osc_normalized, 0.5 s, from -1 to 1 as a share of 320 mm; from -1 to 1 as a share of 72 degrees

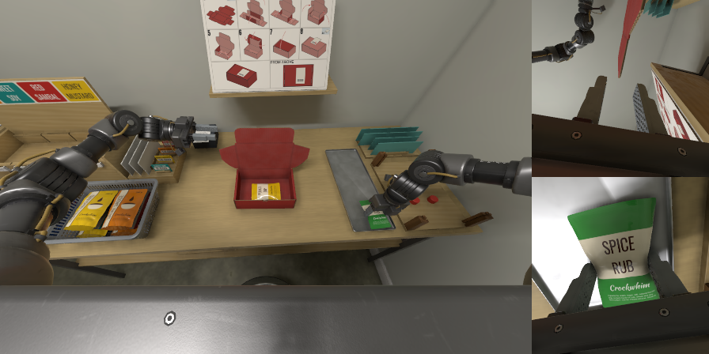R 425 -444 869, 0 0 -100, 5 -100 0, 62. L 609 182 1127, 1 -100 -7, 100 1 1, 34. Base. Head 0 54. Camera 123 0 1536, 59 0 -81, 0 -100 0

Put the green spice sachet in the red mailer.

[0.013, 0.067, 0.263, 0.001, -0.002, 0.062, -0.11, 0.000, 0.000, 0.000, 0.000, 0.000, 0.000, 0.39, 0.000, 0.000, 0.000, 0.000, 0.000]
